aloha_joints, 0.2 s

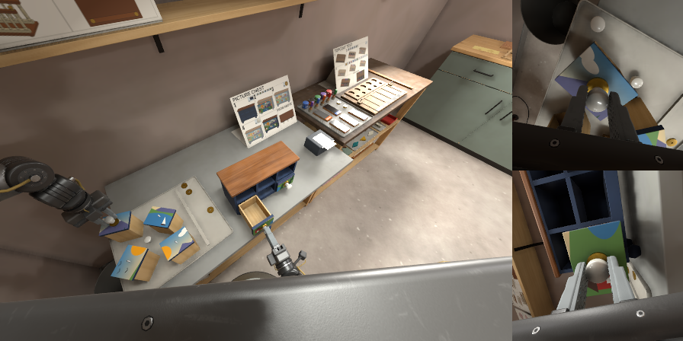R joints -2 20 -87 84 69 13 113, 336 -66 89, 93 37 3, 4 -1 -100, 26. L joints 75 71 -101 99 -65 -9 163, 405 519 163, 0 0 -100, 73 -68 0, 26. Torso joints 908. Base. Camera 124 -5 795, 59 -5 -81, -8 -100 0
[1.303, 1.242, -1.763, 1.725, -1.142, -0.149, 2.847, 0.24, -0.030, 0.346, -1.516, 1.459, 1.196, 0.222, 1.970, 0.24, 0.908, 0.000, 0.000, 0.000]

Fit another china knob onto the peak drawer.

[1.288, 1.236, -1.765, 1.712, -1.125, -0.153, 2.839, 0.00, -0.023, 0.338, -1.511, 1.453, 1.191, 0.221, 1.972, 0.00, 0.909, 0.000, 0.000, 0.000]
